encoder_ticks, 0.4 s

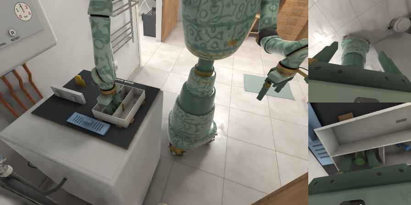R joints 3 93 -72 81 129 -25 111, 132 -646 37, 1 -1 -100, -68 74 -1, 35. L joints 28 -7 -35 85 65 -142 93, 411 17 110, 0 0 -100, 0 -100 0, 110. Torso joints 485. Base. Camera 671 -696 608, -63 31 -71, 44 90 0
2077,3110,1228,2970,3511,1763,3306,35,2363,1969,1645,3015,2788,438,3110,110,485,0,0,2048

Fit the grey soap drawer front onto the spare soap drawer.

2080,3185,1223,3041,3534,1762,3306,35,2363,1969,1645,3015,2788,438,3110,110,485,0,0,2048
